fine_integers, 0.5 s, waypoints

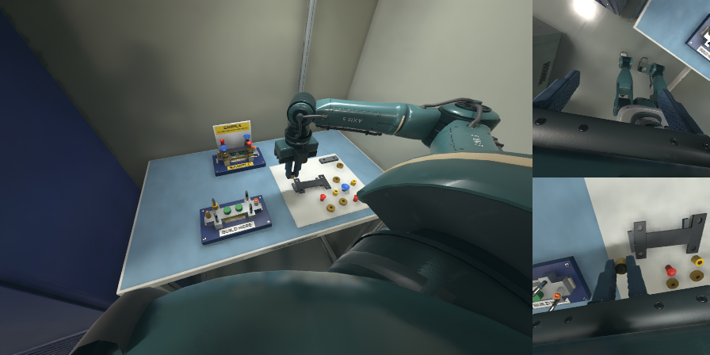R 382 -341 84, 1 0 -100, -29 -96 0, 15. L 300 217 337, 0 0 -100, 0 -100 0, 110. Base. Head -34 46. Camera 96 -46 476, 58 -40 -71, -57 -82 0
38151,-34066,8425,31062,-4595,121,1538,30020,21669,33657,31416,22,10,11000,0,0,0,-6007,7948

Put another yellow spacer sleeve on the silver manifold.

38354,-14998,11602,31103,-4582,84,0,30032,21671,33651,31410,22,13,11000,-2,-1,0,-5987,7937
